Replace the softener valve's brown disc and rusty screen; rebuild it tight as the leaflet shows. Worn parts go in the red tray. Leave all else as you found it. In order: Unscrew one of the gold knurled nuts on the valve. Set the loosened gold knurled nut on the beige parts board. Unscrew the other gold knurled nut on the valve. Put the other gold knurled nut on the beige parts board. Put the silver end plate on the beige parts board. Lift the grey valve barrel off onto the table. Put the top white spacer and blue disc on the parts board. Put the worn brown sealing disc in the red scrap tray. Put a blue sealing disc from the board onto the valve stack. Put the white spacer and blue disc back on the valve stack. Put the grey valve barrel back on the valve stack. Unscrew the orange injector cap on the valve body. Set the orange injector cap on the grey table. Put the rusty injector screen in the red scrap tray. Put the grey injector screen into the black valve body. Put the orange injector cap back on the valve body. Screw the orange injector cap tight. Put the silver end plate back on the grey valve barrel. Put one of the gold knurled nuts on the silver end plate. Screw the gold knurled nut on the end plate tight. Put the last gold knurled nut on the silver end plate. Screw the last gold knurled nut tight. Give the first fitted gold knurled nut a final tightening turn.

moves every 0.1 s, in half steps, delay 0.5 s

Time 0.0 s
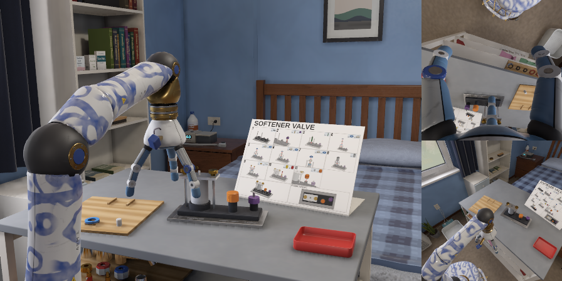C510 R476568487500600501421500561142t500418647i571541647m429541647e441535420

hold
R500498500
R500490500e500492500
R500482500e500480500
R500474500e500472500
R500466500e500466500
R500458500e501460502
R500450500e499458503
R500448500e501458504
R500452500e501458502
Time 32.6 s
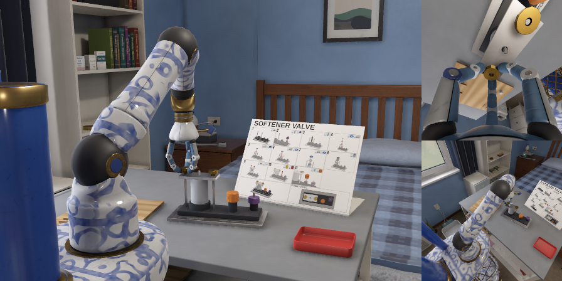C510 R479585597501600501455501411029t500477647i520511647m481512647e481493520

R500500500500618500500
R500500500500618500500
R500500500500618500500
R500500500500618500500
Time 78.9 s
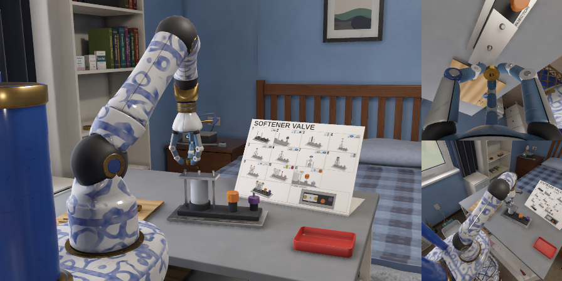C510 R475578590501600500476500403024t500480646i517510646m483510646e478487514

R429594496
R444584495
R463570498
R479558499
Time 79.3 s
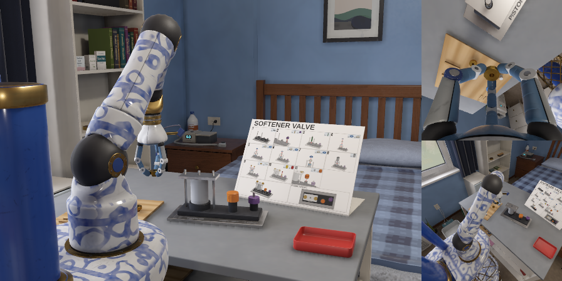C510 R451591589501600501475501403024t500480646i517511646m483510646e471490522

R490542500
R497528500500500500500
R502512499
Rt500510496i485490492m517493492
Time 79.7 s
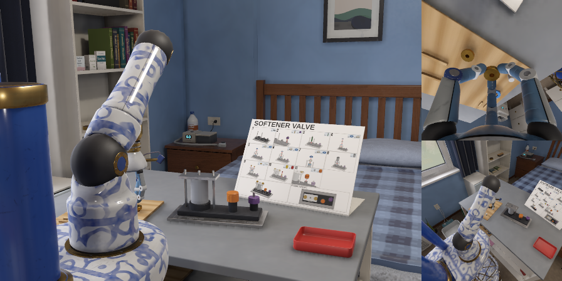C510 R437611588500600500475500403024t500480646i517511646m483510646e465498532

hold
hold
Rt500508497i488493494m513495494
R500500500500498500500t500503499i496498498m504498498
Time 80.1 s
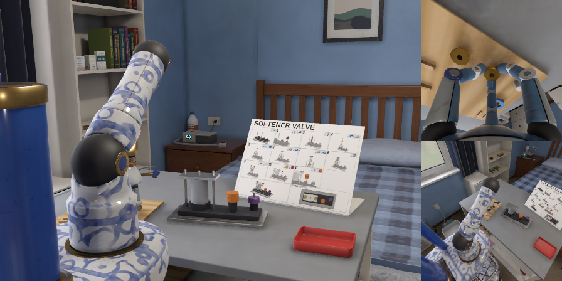C510 R435619588500600500475500403024t500480646i517511646m483510646e464502535

Rt500500499i500501500m499500500
Rt500499500i501501500m499501500
Rt500498500i501501500m499501500
R500496500t500498500i502501500m498501500
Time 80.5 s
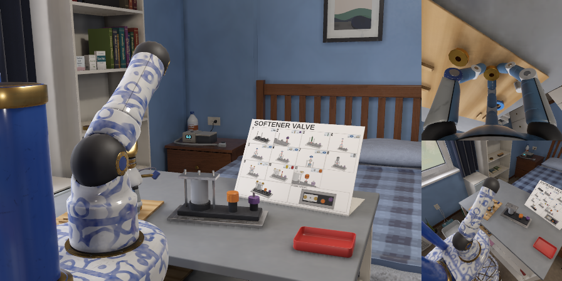C510 R435619588500600500475500403024t500480646i517510646m483510646e464502535

R500482500t500494500i505503500m495503500
R503464500500502500500t500489500i510505500m490506500
R513440500t500485500i513507500m486508500
R524416502t500482500i516509500m484509500
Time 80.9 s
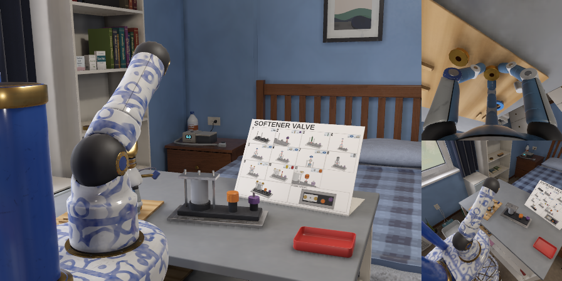C510 R435619588500600500476500403028t500478646i519511647m481511647e464502535

R544398502t500482500i517510500m483509500
R561388504t500481500i517510500m483509500
R574392504t500483500i516509500m484509500
R584404504
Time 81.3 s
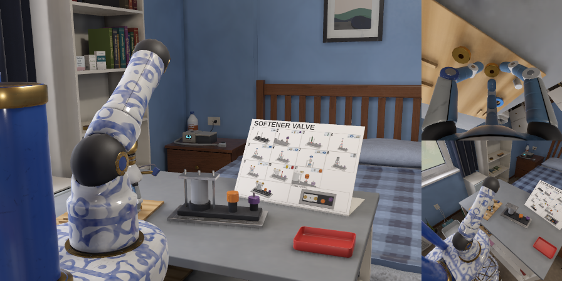C510 R435614588500600501475501403043t500470647i525515647m475515647e465498532

R596430507498502501500
R606458507
R614484508
R613502506
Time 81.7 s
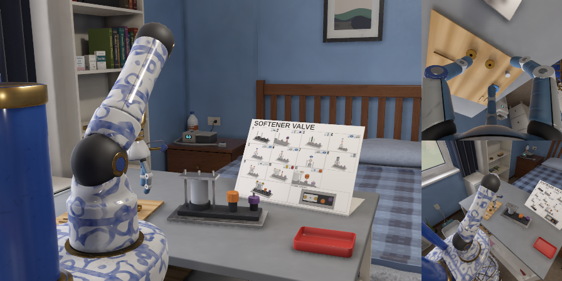C510 R446591588500600501475501403087t500448647i544526647m456525647e470488520

R599510505
R581512504
R555510503
R534506502
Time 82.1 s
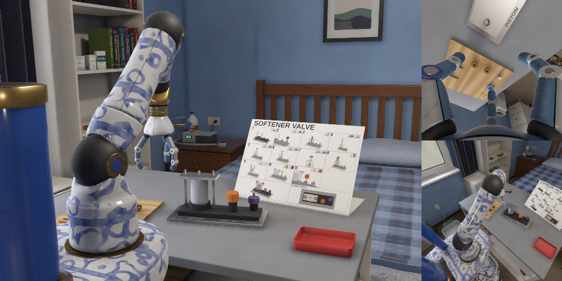C510 R467578590500600501474501403105t500439647i552530647m448530647e478487514

R516502501
hold
R500500500
hold
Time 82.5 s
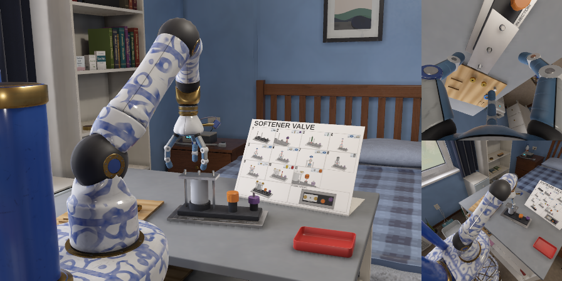C510 R487580591499600500474500403105t500439647i552530647m448530647e485491514

R500502500t500505500i498499500m502499500
R500512500t500510500i493496500m507496500
R500526500t500513500i490494500m510495500
R500534500t500509500i490494500m510495500
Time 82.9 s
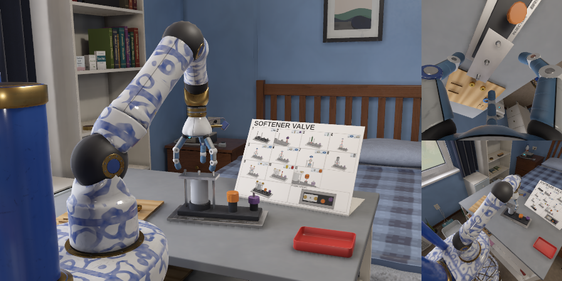C510 R490581591500600500474500403105t500439647i552530647m448530647e486491514

R500536500502502499500t500505500i490494500m510494500
R499528498t500503500i490494500m510494500
R499518498t500505500i490494500m510494500
R500510500t500499500i495497500m504497500
Ri502500500m505497500
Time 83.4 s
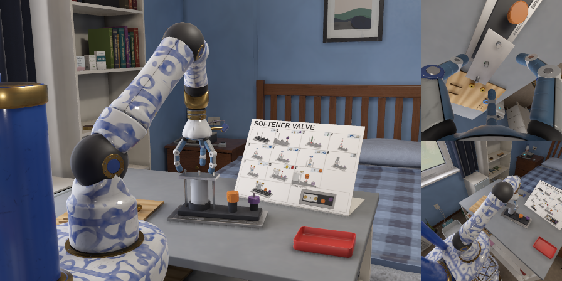C510 R490585591500600500474500403088t500450647i545526647m454526647e487493515

Rt500504499i497497499m503497499
Rt500511498i491493497m509493497
Rt500516497i483489495m514490495
R500500500t500517497i484489495m515489495
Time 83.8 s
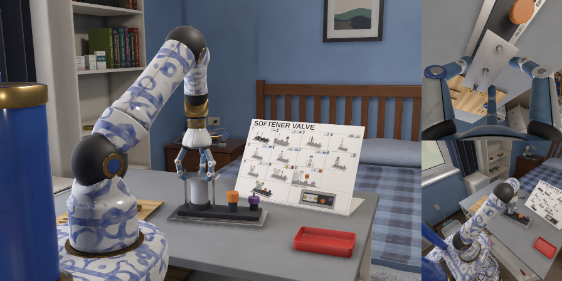C510 R490590591500600501473501404072t500452647i536522647m464522647e487494516

Rt500518497i487489496m512489496
Rt500517497i493488497m508489497
R500496500m506488497
R500482500i495487497m505487497
